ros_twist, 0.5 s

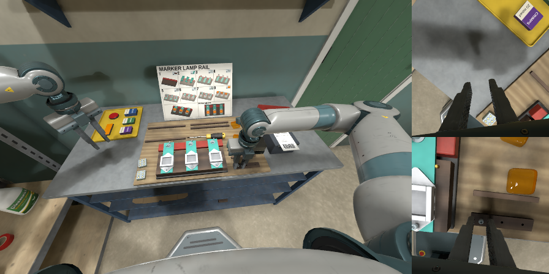R 416 -186 34, 0 0 -100, -4 -100 0, 23. L 517 368 148, 0 0 -100, 78 -62 0, 33. Base. Camera 132 -8 574, 65 -7 -76, -11 -99 0

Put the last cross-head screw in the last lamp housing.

right_twist: {linear: {x: 0.001, y: 0.001, z: 0.033}, angular: {x: 0.00, y: 0.01, z: 0.00}}
right_gripper: {position: 0.007}
left_twist: {linear: {x: 0.000, y: 0.000, z: 0.000}, angular: {x: 0.00, y: 0.00, z: 0.00}}
left_gripper: {position: 0.033}
cmd_vel: {linear: {x: 0.000, y: 0.000}, angular: {z: 0.000}}
